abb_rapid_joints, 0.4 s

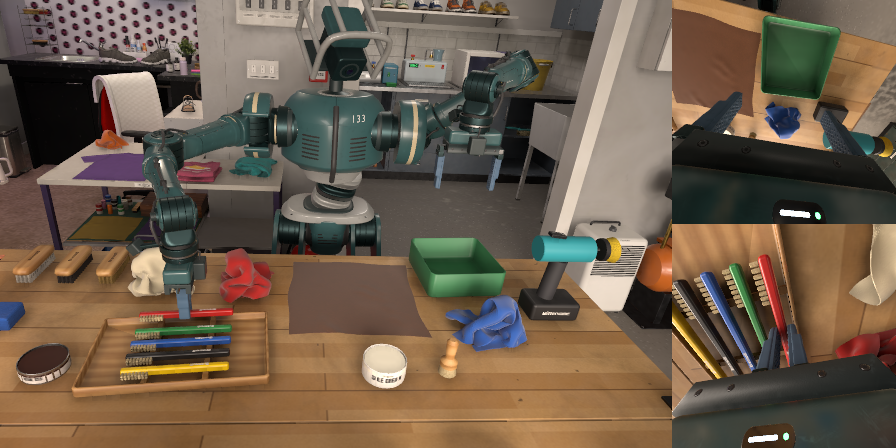R joints 88 37 -94 61 91 -85 -73, 590 -297 47, 0 -1 -100, -99 -12 0, 12. L joints -22 132 37 108 129 -86 38, 393 282 265, 0 0 -100, 0 100 0, 110. Torso joints 395. Base. Camera 1350 -55 604, -90 5 -43, 3 100 6
T_ROB_R: MoveAbsJ [88.3,36.9,-93.9,61.0,91.0,-85.3,-72.7], vmax, fine, tool0;
T_ROB_R: g_MoveTo 11.9;
T_ROB_L: MoveAbsJ [-22.0,131.6,36.9,107.7,128.6,-85.7,37.5], vmax, fine, tool0;
T_ROB_L: g_MoveTo 110.0;
Set_torso [394.8];
Set_base [0.0,0.0,0.0];

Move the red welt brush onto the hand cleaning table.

T_ROB_R: MoveAbsJ [91.3,37.1,-92.4,62.9,91.5,-89.4,-71.0], vmax, fine, tool0;
T_ROB_R: g_MoveTo 7.0;
Set_base [0.0,-0.2,0.0];
